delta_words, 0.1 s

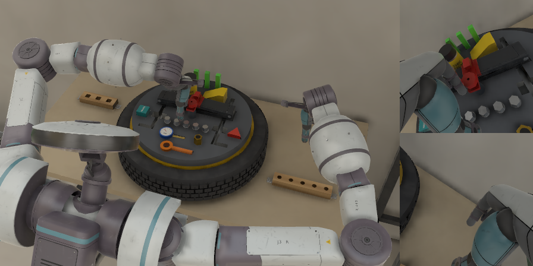R 366 1122 1175, 1 100 0, 32 0 95, 45, tips 22 13 153, 22 103 155, 9 55 93. L -58 1114 1267, -2 99 -11, -15 -11 -98, 40, tips 22 -16 153, 21 -98 154, 8 -54 93. Base. Camera 1359, 0 70 72, 100 0 0

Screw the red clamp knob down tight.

R right 0 open 1t500500500i500500500m500500499 L right 7 up 10 away 12 tipaway 1 close 8t500495500i500505500m500500499
